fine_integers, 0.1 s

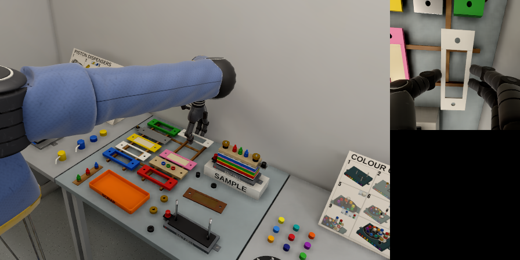R 953 -132 62, 2 1 -100, 100 0 2, 51, tips 0 -37 176, 15 37 178, -15 37 178. Base. Camera -131 -750 948, 72 41 -56, 54 -84 7
95349,-13219,6206,22112,22177,323,5136,0,-3703,17638,1517,3680,17795,-1517,3686,17803,0,0,0

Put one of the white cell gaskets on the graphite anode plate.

93362,-14480,8529,21635,22668,325,3659,0,-2723,17441,1517,2920,17675,-1517,2919,17683,5,4,1
